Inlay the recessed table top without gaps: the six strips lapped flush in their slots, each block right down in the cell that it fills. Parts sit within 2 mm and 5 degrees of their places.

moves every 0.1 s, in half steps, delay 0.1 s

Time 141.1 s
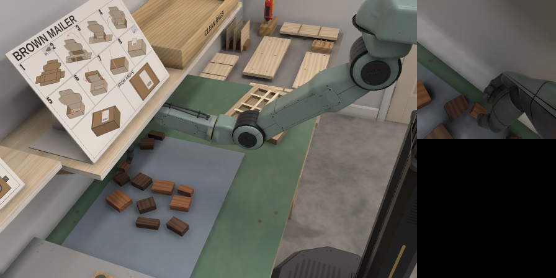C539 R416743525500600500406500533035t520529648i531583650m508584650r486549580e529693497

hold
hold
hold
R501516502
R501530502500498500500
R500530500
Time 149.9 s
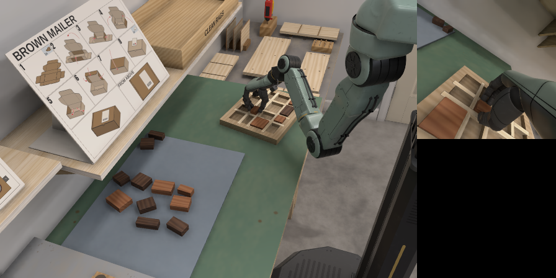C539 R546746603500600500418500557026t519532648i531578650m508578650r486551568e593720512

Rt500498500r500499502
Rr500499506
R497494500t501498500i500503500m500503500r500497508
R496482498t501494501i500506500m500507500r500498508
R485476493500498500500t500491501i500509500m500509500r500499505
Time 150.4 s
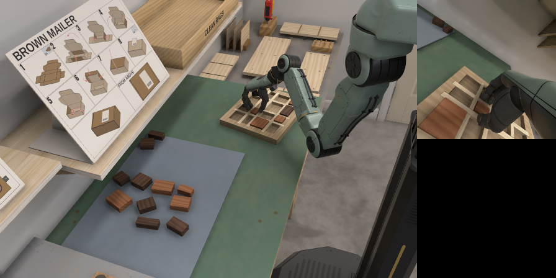C539 R545745603500600500418500557036t519529648i531584650m508583650r486549575e593720512

R467478485500494500500t500490500i500510500m500510500r500500503
R446486477500492500500t500492500i500508500m500508500r500500502
R430494472500490500500
R417498467500486500500t500498500
R407500461498484501500
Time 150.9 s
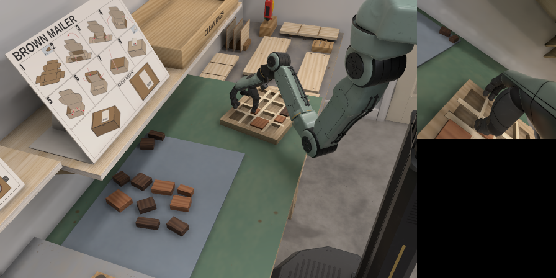C539 R532741597500600500414500551060t519517649i531596650m508596650r486548580e589719513

R404500459498486501500
R401500458500486500500
R401500458501484502500
R401498458501484502500
R401498458500484503500
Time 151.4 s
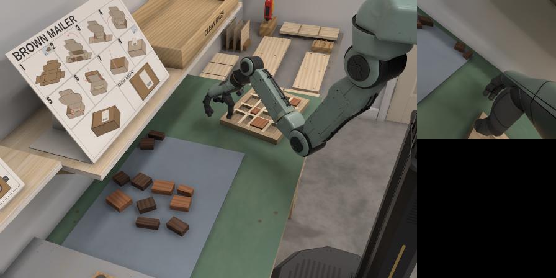C539 R505742586501600500407501537060t519517649i531596650m508596650r486548580e579717513

R401500458500484503500
R402500460501484502500
R402498460501484502500
R401498458498486501500
R401500458498486501500
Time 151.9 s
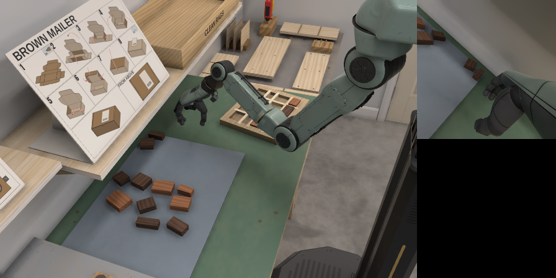C539 R477741575501600500403501523060t519517649i531596650m508596650r486548580e566712515

R402500460501484502500
R402500460501484502500
R403498462500486503500
R409498462500486503500
R419500467502488503500
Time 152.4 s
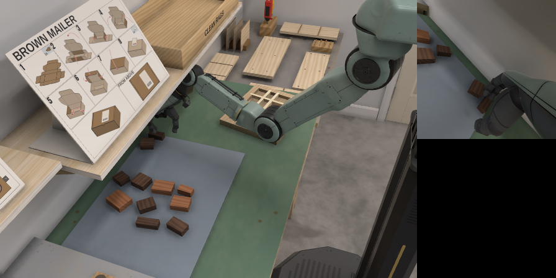C539 R450742564501600499400501509060t519517649i531596650m508596650r486548580e549702516

R433500472502490503500
R450504479500492503500
R467508489500494503500
R484508495
R494502499
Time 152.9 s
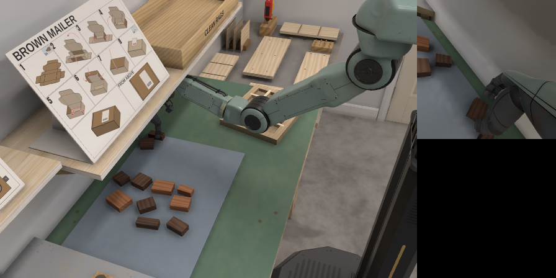C539 R435743558501600500400501500060t519517649i531596650m508596650r486548580e538693517

hold
hold
R500516500500500500500
R500532500
R500530500
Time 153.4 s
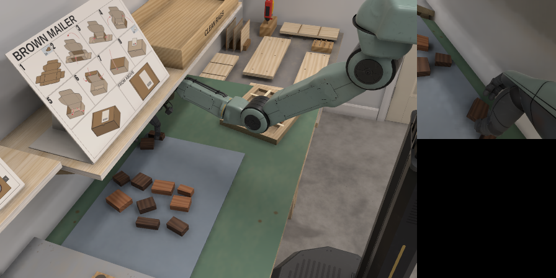C539 R435746557500600500400500500060t519517649i531596650m508596650r486548580e538693517

R501522502
hold
R500504500
hold
Rt500503500i500498500m500498500
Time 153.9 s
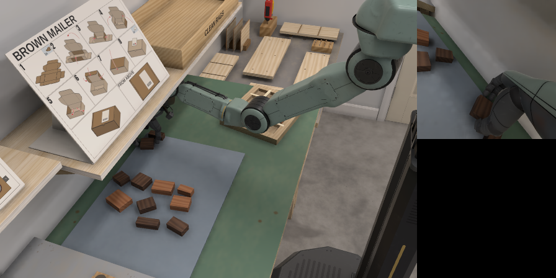C539 R435750558500600500400500500060t519517649i531596650m508596650r486548580e538693517

R500498500t500506500i500495500m500495500
Ri500495500m500495500
Rt500505500i500494500m500495500
Rt500504500i500494500m500495500
Rt500500499i500499500m500499500
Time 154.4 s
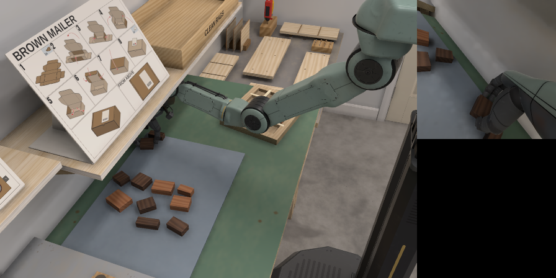C539 R435749558500600500400500500049t519522649i531590650m508591650r486548580e538693517

Rt501511498i500495499m500496499r500500498
Rt502522496i499490498m500491497r500500496
Rt502529493i499486497m500487496
Rr500500496
Rt502529493i498485497m499486496r500500497
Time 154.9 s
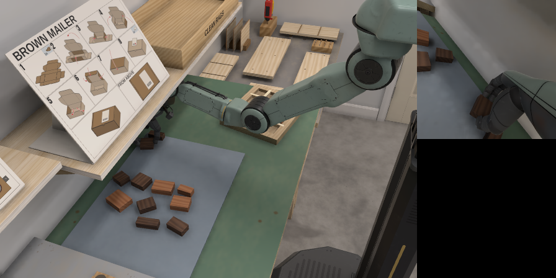C539 R435750558500600500400500500046t520524648i531589650m508589650r486548576e538693517

Rr500500497
Rr500501497
R500498500
R500486500m500486496r500501497
R501474502
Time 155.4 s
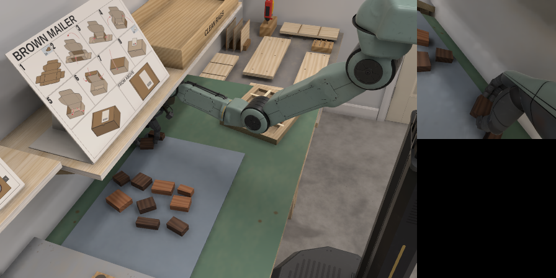C539 R435749558500600500400500500046t519524649i530589650m508589650r486549571e538693517

R509464506500504500500r500501497
R519460513500510500500
R538472525500518500500
R553488536499528498500r500501499
R564498545499534498500
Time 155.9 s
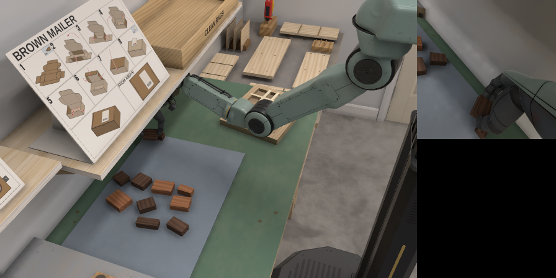C539 R441741562500600500401500511046t519524649i530589650m508589650r486551568e542696516

R571500550500536500500
R575502549500538500500
R574500550499538498500
R574500550499538498500
R574502550500538497500
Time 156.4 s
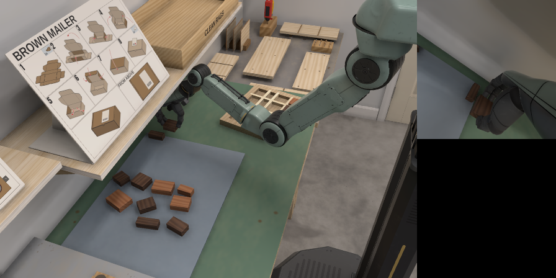C539 R461740575499600499411500545046t519524649i530589650m508589650r486551567e554706515

R574502550500538497500
R574500550502538499500
R574502550502538499500
R572502552499538498500
R573502553499538498500
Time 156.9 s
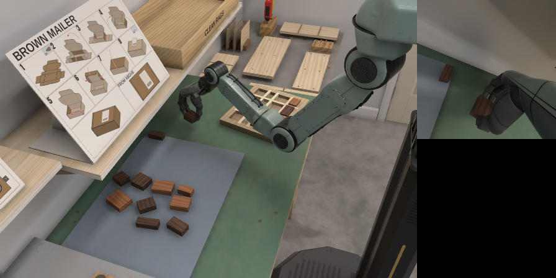C539 R481741589499600500433500574046t519524649i530589650m508589650r486551567e563711514

R572500552502538499500
R574500551502538499500
R575500549500538497500
R572500549500538497500
R572500552502538499500
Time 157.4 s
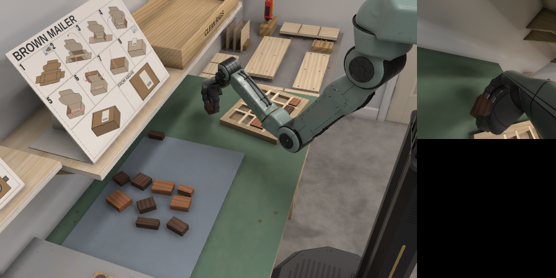C539 R502741603499600500464500593046t519524649i530589650m508589650r486551567e569713515

R572500552502538499500
R574500550499538498500
R574500550499538498500
R572500552502538499500
R571500550502538499500
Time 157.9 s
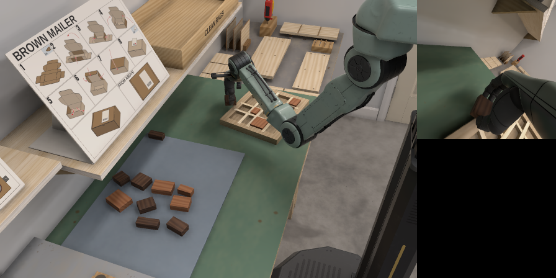C539 R522741617499600500499500600046t519524649i530589650m508589650r486551567e573712519

R574498550502538499500
R574498550500538497500
R572500549499538498500
R570500548502536499500
R566500546502534499500
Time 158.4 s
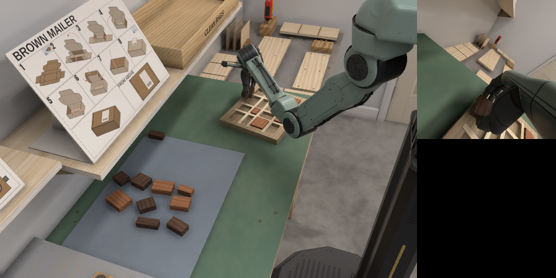C539 R542741631499600500536500593046t519524649i530589650m508589650r486551567e575709527

R554500537500528500500
R544504530500522497500
R531508522502516499500
R519508513502510499500
R509504506500506500500
